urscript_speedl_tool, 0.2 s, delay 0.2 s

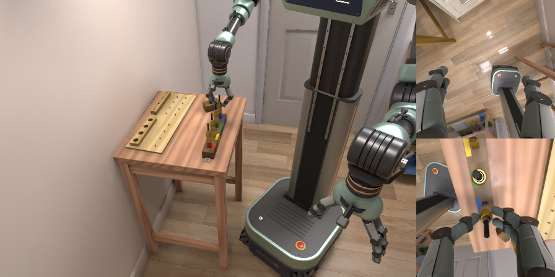R 5 738 1102, -3 100 1, -94 -3 34, 21, tips 0 -19 145, 12 19 146, -12 19 146. L 257 597 375, 0 100 0, -72 0 69, 126, tips 0 75 145, 12 -74 147, -12 -74 147. Base. Camera 850, -4 65 76, 100 6 0

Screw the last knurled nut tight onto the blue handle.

speedl(in_tool([-0.002, 0.001, 0.000, 0.01, 0.07, -2.15]), a=5) # right
rq_move(206) # right
set_thumb([0.000, 0.000, 0.000]) # right
set_index([0.000, 0.005, 0.000]) # right
set_middle([0.000, 0.000, 0.000]) # right
speedl(in_tool([0.000, 0.000, 0.000, 0.00, 0.00, 0.00]), a=5) # left
rq_move(0) # left
set_thumb([0.000, 0.000, 0.000]) # left
set_index([0.000, 0.000, 0.000]) # left
set_middle([0.000, 0.000, 0.000]) # left
set_base([0.000, 0.000, 0.00])
